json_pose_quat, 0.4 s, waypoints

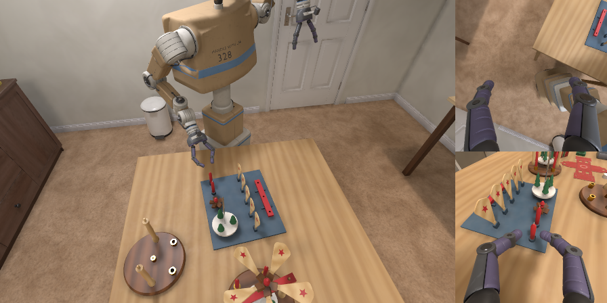R 240 -359 120, 77 -27 -57, -33 -94 0, 30, tips 0 -24 147, 0 23 147. L 289 303 459, 33 -11 -94, -23 -97 3, 126, tips 0 75 146, 0 -74 147. Base. Camera 811 -807 920, -49 50 -71, 74 67 -3
{"right": {"position": [0.240, -0.359, 0.120], "rotation": [0.077, 0.875, -0.147, 0.455], "gripper": 0.030, "thumb": [0.000, -0.024, 0.147], "index": [0.000, 0.023, 0.147]}, "left": {"position": [0.289, 0.303, 0.459], "rotation": [0.036, 0.978, -0.112, 0.174], "gripper": 0.126, "thumb": [0.000, 0.075, 0.146], "index": [0.000, -0.074, 0.147]}, "base": [0.000, 0.000, 0.000]}

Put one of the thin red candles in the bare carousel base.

{"right": {"position": [0.251, -0.366, 0.094], "rotation": [0.091, 0.870, -0.173, 0.452]}, "left": {"position": [0.290, 0.302, 0.459]}}
